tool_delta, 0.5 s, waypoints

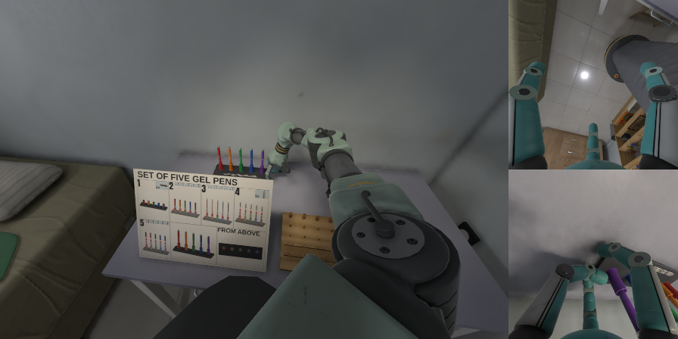R 77 655 693, -26 96 5, -95 -26 17, 27, tips 0 13 121, 27 0 145, -24 4 143. L -427 298 -36, -1 100 0, 71 1 70, 142, tips 0 82 147, 71 -41 147, -71 -41 147. Base. Head -45 42. Camera 668, 0 67 74, 100 0 0

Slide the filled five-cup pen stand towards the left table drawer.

R502479491500500500505t500501500i502508503m498508503 L501500501499499500500 B500500500
